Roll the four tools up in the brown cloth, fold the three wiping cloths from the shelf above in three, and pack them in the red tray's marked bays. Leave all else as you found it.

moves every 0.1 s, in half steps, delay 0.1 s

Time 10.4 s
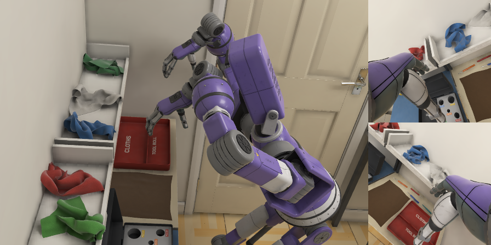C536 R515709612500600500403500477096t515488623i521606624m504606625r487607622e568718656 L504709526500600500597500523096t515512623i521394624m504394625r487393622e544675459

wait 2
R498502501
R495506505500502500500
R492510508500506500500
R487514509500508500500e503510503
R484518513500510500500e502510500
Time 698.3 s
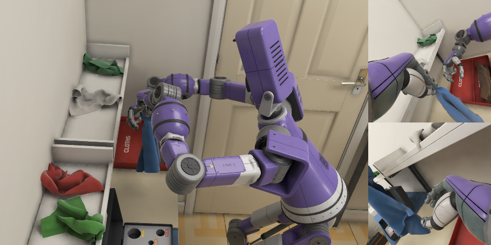C536 R480771607530541414406500467031t515524624i524570626m506570625r490540566e561749656 L486730573489598518556521420000t515459625i525451625m507454625r490457556e518711474

hold
hold
hold
hold
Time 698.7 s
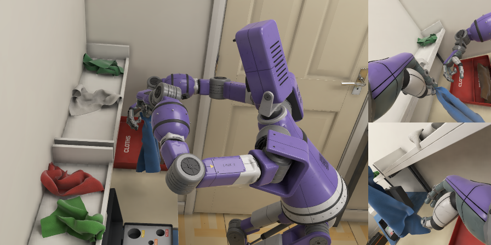C536 R480771607530541414406500467031t515524624i524570626m506570625r490540566e561749656 L486730573489598518556521420000t515459625i525451625m507454625r490457556e518711474

hold
hold
hold
hold
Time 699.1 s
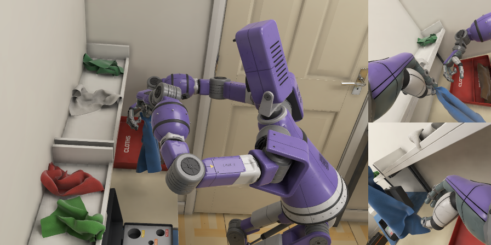C536 R480771607530541414406500467031t515524624i524570626m506570625r490540566e561749656 L486730573488598518556521420000t515459625i525451625m507454625r490457556e518711474

hold
hold
hold
hold
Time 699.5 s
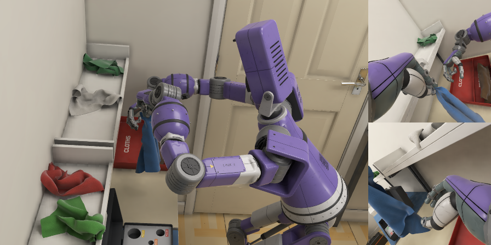C536 R480771607530541414406500467031t515524624i524570626m506570625r490540566e561749656 L486730573489598518556521420000t515459625i525451625m507454625r490457556e518711474

hold
hold
hold
hold
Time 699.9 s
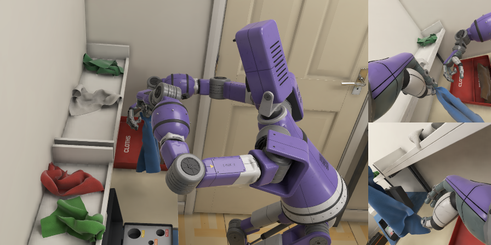C536 R480771607530541414406500467031t515524624i524570626m506570625r490540566e561749656 L486730573489598518556521420000t515459625i525451625m507454625r490457556e518711474

hold
hold
hold
hold
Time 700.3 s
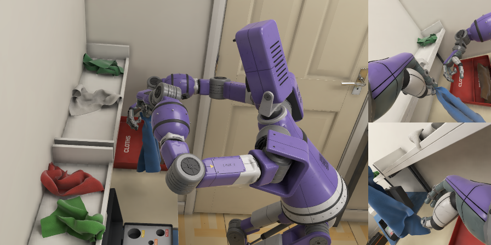C536 R480771607530541414406500467031t515524624i524570626m506570625r490540566e561749656 L486730573489598518556521420000t515459625i525451625m507454625r490457556e518711474

hold
hold
hold
hold
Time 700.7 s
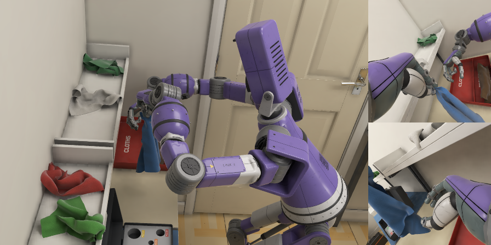C536 R480771607530541414406500467031t515524624i524570626m506570625r490540566e561749656 L486730573489598518556521420000t515459625i525451625m507454625r490457556e518711474

hold
hold
hold
hold
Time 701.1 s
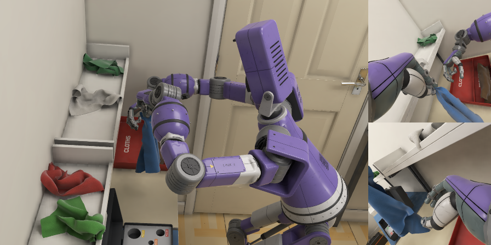C536 R480771607530541414406500467031t515524624i524570626m506570625r490540566e561749656 L486730573489598518556521420000t515459625i525451625m507454625r490457556e518711474

hold
hold
hold
hold
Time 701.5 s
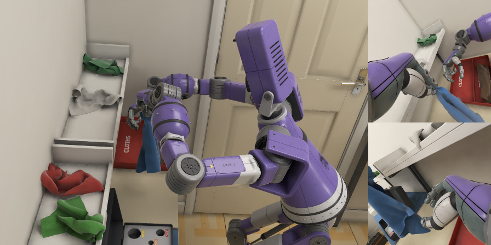C536 R480771607530541414406500467031t515524624i524570626m506570625r490540566e561749656 L486730573489598518556521420000t515459625i525451625m507454625r490457556e518711474

hold
hold
hold
hold
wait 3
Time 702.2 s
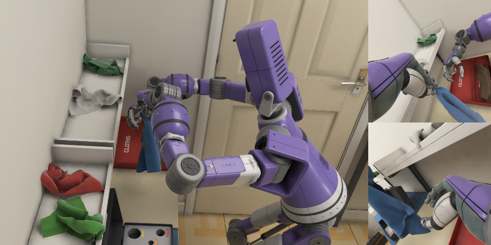C536 R480771607530541414406500467031t515524624i524570626m506570625r490540566e561749656 L486730573489598518556521420000t515459625i525451625m507454625r490457556e518711474

hold
hold
hold
hold
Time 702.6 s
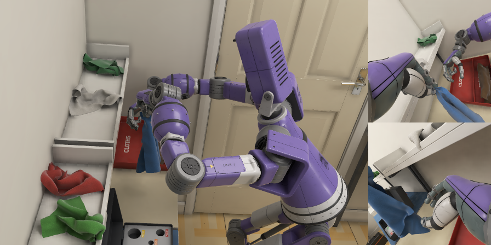C536 R480771607530541414406500467031t515524624i524570626m506570625r490540566e561749656 L486730573489598518556521420000t515459625i525451625m507454625r490457556e518711474

hold
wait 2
R501502494498500500500
R502502486
R502502476496500499500
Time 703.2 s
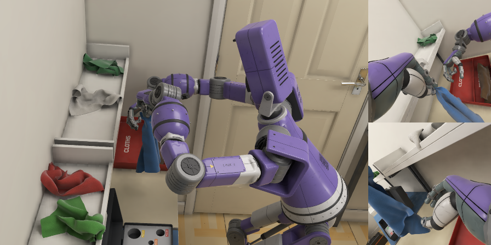C536 R480771607530541414406500467031t515524624i524570626m506570625r490540566e562749656 L486730573489598518556521420000t515459625i525451625m507454625r490457556e518711474

R504502470494500499500
R505504464494500499500
R506504460494500499500e502506500
R507504458494500499500
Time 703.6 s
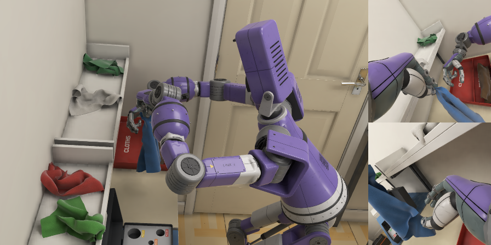C536 R481771601530537412406500467031t515524624i524570626m506570625r490540566e562751656 L486730573489598518556521420000t515459625i525451625m507454625r490457556e518711474

R507506458495500497500
R507508458495500497500
R508510459494500499500
R509508465
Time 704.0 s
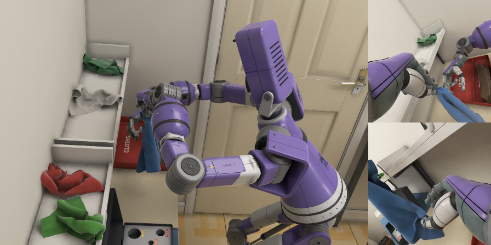C536 R482773592531533411406500467031t515524624i524570626m506570625r490540566e562753655 L486730573489598518556521420000t515459625i525451625m507454625r490457556e518711474

R508508469496500499500
R506506477
R504506483
hold
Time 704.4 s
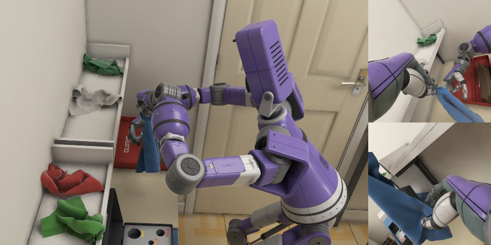C536 R483774586531531410406500467031t515524624i524570626m506570625r490540566e563755654 L486730573489598518556521420000t515459625i525451625m507454625r490457556e518711474

hold
hold
hold
hold
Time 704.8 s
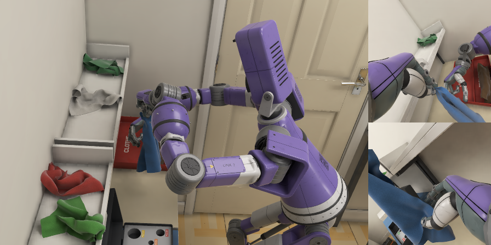C536 R484774585531531410406500467031t515524624i524570626m506570625r490540566e563756654 L486730573489598518556521420000t515459625i525451625m507454625r490457556e518711474

Rt500504500i500496500m500496500
Rt500505500i500494500m500495500
Rt500505500m500495500
Rt500505500i500494500m500495500
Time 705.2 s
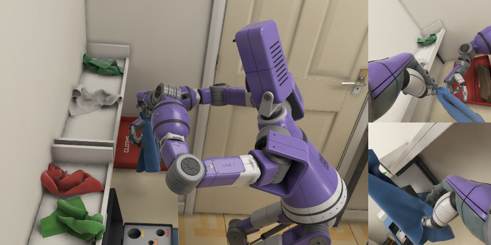C536 R484774585531531410406500467024t515527624i524566626m506566625r490540566e563756654 L486730573489598518556521420000t515459625i525451625m507454625r490457556e518711474

Rt500504500i500494500m500495500
Rt500504500i500494500m500495500
Rt500504500i500494500m500495500
Rt500504500i500494500m500495500
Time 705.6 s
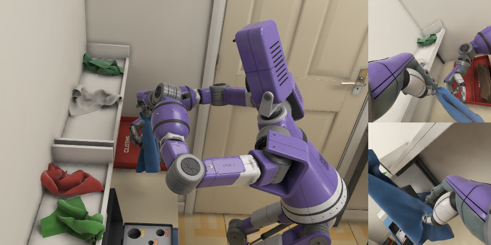C536 R484774585531531410406500467013t515532624i524559626m506560625r490540566e563756654 L486730573489598518556521420000t515459625i525451625m507454625r490457556e518711474

Rt500504500i500494500m500495500
Rt500505500i500494500m500494500
Rt500505500i499493499m500494500
Rt500505500i499493498m500494500
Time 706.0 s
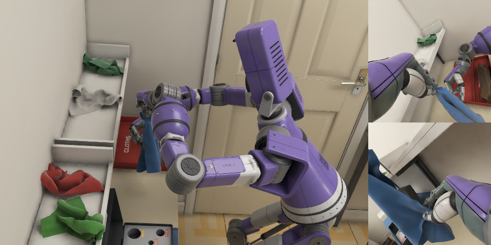C536 R484774585531531410406500467001t515537624i524552626m506554626r490540566e563756654 L486730573489598518556521420000t515459625i525451625m507454625r490457556e518711474

Rt500505500m500494500
Rt500507500
Rt501507498m499496498
Rt501515495i498493498m499493496r500500498
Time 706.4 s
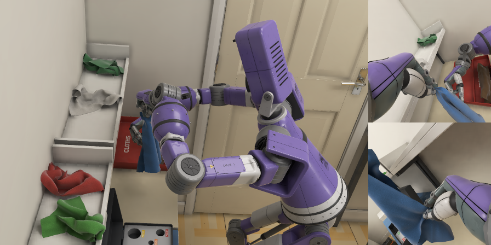C536 R484774585531531410406500467000t515538626i525549625m507551627r490540566e563756654 L486730573489598518556521420000t515459625i525451625m507454625r490457556e518711474

Rt502521492i496490496m498489494r500500497
Rt502522492i496490496m499489494
Rr500500497
Rr500500497
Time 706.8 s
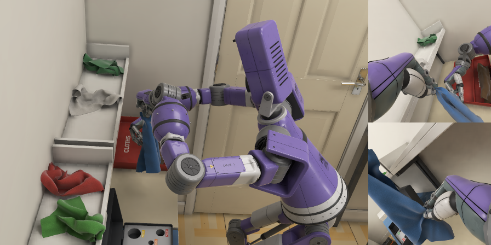C536 R484774585531531410406500467000t515539625i523548625m506549626r490540563e563756654 L486730573489598518556521420000t515459625i525451625m507454625r490457556e518711474

hold
Ri497491496r500500497
hold
Rr500501497
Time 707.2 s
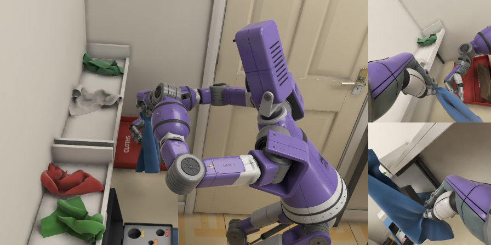C536 R484774585531531410406500467000t515539625i524548625m508550626r490540560e563756654 L486730573489598518556521420000t515459625i525451625m507454625r490457556e518711474

Rt502521492
Rr500501498
Rr500501499
Rr500501499
R499498506502502500500r500501499 L501500502
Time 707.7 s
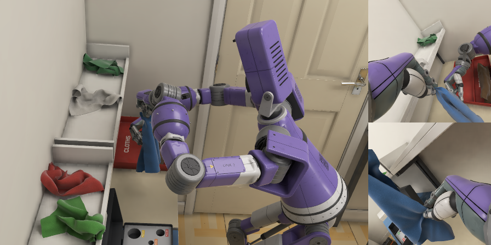C536 R484774585531531410406500467000t515539625i523549625m508550626r490542557e563756654 L486730573489598518556521420000t515459625i525451625m507454625r490457556e518711474

R501496513506504501500r500501499 L500502506500498500500
R501492521510504502500 L501504511500494500500
R501492527512506503500 L501504513502492500500
R502490532513506505500 L501504513502490500500e497492512
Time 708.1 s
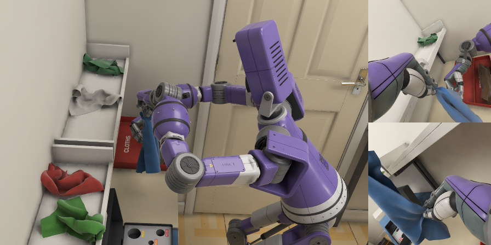C536 R484773588529535411405500469000t515539625i523549625m508550626r490543556e564754656 L486731574488598517558521421000t515459625i525451625m507454625r490457556e518711475

R503488536515506506500 L500504515500490498500e497490512
R501488537516506504500 L502504515500490498500
R501490535516508504500 L502506515500490498500
R501486537515508506500 L500506515500490500500
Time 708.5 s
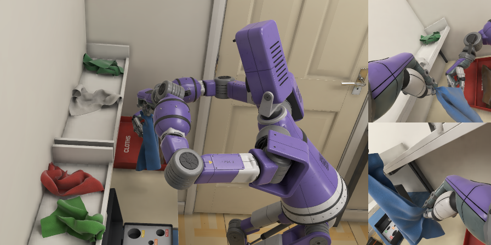C536 R484772595523545414403500474000t515539625i523549625m508550626r490543556e567750660 L486732577488598517563521426000t515459625i525451625m507454625r490457556e517709478

R503488536515508506500e517468523 L500506516500488498500
R501488535516506504500e515468520 L500504516502488499500
R501488535516506504500 L502504517502490499500
R501488535516508504500 L502506515500490500500
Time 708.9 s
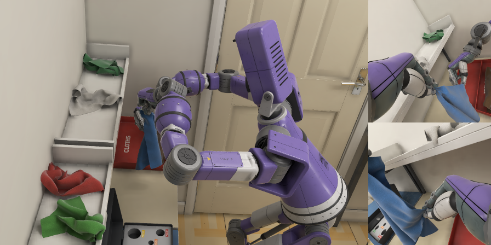C536 R484770602517555418402499479000t515539625i523549625m508550626r490543556e571744665 L486733580487598517569521431000t515459625i525451625m507454625r490457556e516708481

R501488535517508504500 L500504515500490500500
R503488536517508504500 L500504515500490498500
R503490536515506506500 L500506515500488498500
R501490535515506506500 L502506517502490499500
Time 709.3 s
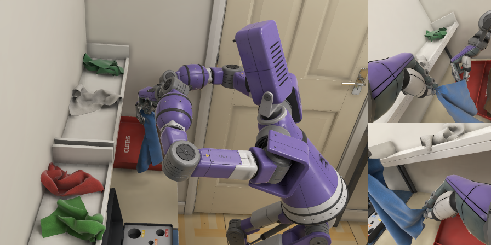C536 R484768610511565424401498484000t515539625i523549625m508550626r490543556e575739668 L486734583487598516574520436000t515459625i525451625m507454625r490457556e515708485

R501488537516506504500 L502506517502490500500
R501488535516508504500 L500506515500490500500
R501488535516508504500 L500504515500490498500
R502488533517508504500 L500504516500488498500
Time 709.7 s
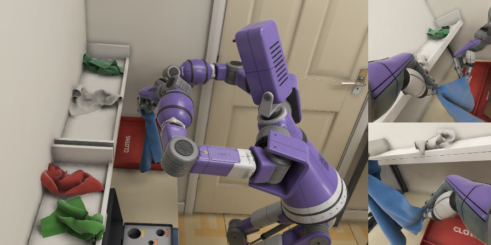C536 R484766618505573431401496489000t515539625i523549625m508550626r490543556e578736670 L486735587486598516579521442000t515459625i525451625m507454625r490457556e514708489

R502490533517506504500 L500506516500490498500
R502490533516506504500 L500508516500490500500
R502488533516508504500 L502508515502490499500
R503488530516508504500 L502508517502490499500
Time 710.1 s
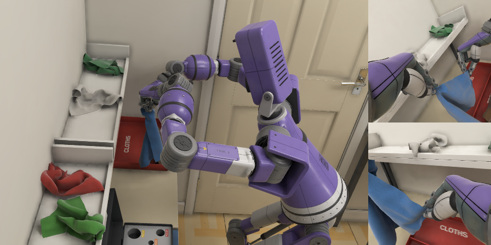C536 R484764625499580440400494493000t515539625i523549625m508550626r490543556e581733672 L486736590486598516583520448000t515459625i525451625m507454625r490457556e513707494

R501488529517508504500 L500508516500490498500e498494522
R501488529518508503500 L499510518500490500500e499492520
R501488527518508501500 L499508518502490500500
R501488527518508501500 L501512519502492499500
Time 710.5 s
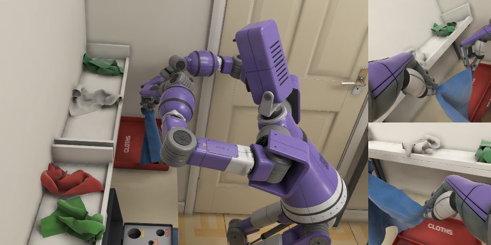C536 R485761631494587450400493498000t515539625i523549625m508550626r490543556e584729673 L487738593486598516587520454000t515459625i525451625m507454625r490457556e513707498

R502488525518508501500 L499512518502492499500
R502486525518508503500 L499512518500492498500
R502488525518508501500 L499512518502490500500
R501488527518508501500 L501512519502492500500
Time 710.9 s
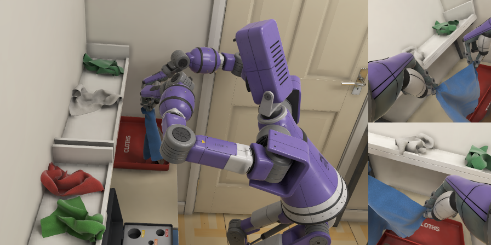C536 R485759637491592462400492503000t515539625i523549625m508550626r490543556e585727674 L487741597486598516589519460000t515459625i525451625m507454625r490457556e512707503

R500488525518508501500 L499514518502492499500
R500488525518508503500 L499514518500492498500
R502488525518508503500 L499514518500492498500
R502488525518508501500 L501512519502492499500
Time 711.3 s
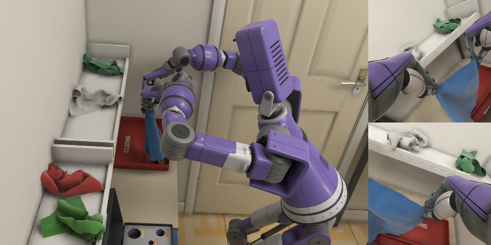C536 R485757643488596475401490508000t515539625i523549625m508550626r490543556e586725674 L487743601486598516592519465000t515459625i525451625m507454625r490457556e512709508

R502488525518508501500 L499512518502492500500
R500488525518508501500 L499512518502492500500
R501490527518508503500 L499514520502492499500
R500488525520508503500e500486500 L501514521502492499500
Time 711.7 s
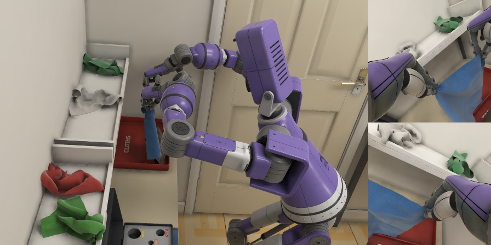C536 R485755649487598488401488512000t515539625i523549625m508550626r490543556e586723675 L486746605486598517594519471000t515459625i525451625m507454625r490457556e512710513

R500490525520508501500 L499514518502490499500
R500488525518508501500 L499512518502490500500
R502490525516508500500 L499514518500492500500
R500490523516508502500 L500510516500494500500
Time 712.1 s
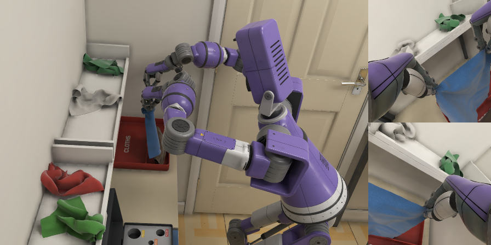C536 R485752654486599502402485516000t515539625i523549625m508550626r490543556e586721675 L486749609485597517596519477000t515459625i525451625m507454625r490457556e513711518

R499492518514506502500 L501508513502494499500
R499494512510504501500 L500506508
R500496508506502500500 L500506506500498500500
R501498504504502501500 L499504504500498500500
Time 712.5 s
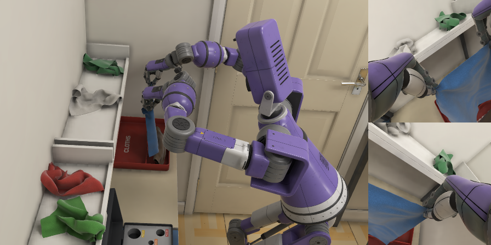C536 R485751658485598511403483519000t515539625i523549625m508550626r490543556e586721674 L486750611485597517596518481000t515459625i525451625m507454625r490457556e514713522

hold
hold
hold
hold
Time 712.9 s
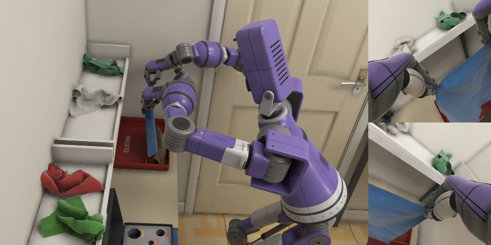C536 R485751659485598512403483519000t515539625i523549625m508550626r490543556e586721674 L486751612485597517597518481000t515459625i525451625m507454625r490457556e514713523

hold
hold
hold
hold
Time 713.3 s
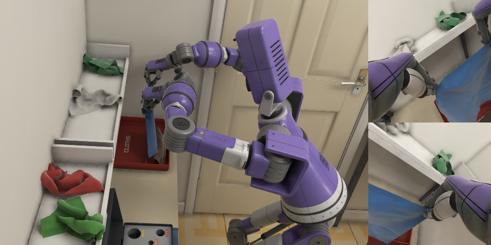C536 R485751659485598512403483519000t515539625i523549625m508550626r490543556e586721674 L486751612485597517597518481000t515459625i525451625m507454625r490457556e514713523

hold
hold
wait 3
R500498500 L500498500
R500496502500500502500 L500498502501500502500
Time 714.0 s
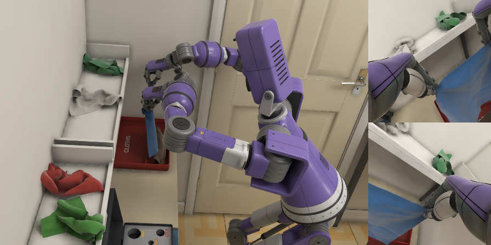C536 R485751659485598512403483519000t515539625i523549625m508550626r490543556e586721674 L486751612485597517597518481000t515459625i525451625m507454625r490457556e514713523

R500492502500500506500 L500496502500500506500
R501490502500500506500 L501496502500500508500e501490502
R501486502502500509500 L500494502502500509500
R499484504502500509500 L500496502502500509500
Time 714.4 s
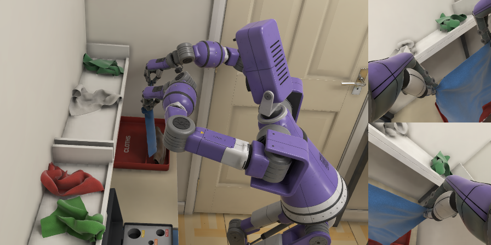C536 R485749659482598512404480519000t515539625i523549625m508550626r490543556e587721675 L486750612482597517596521481000t515459625i525451625m507454625r490457556e514712523

R499484504502500509500 L498494501502500509500
R499486504502498509500 L500496502501500511500
R499486504502498509500 L498496501501500511500
R499488504502500509500 L498498500502500509500
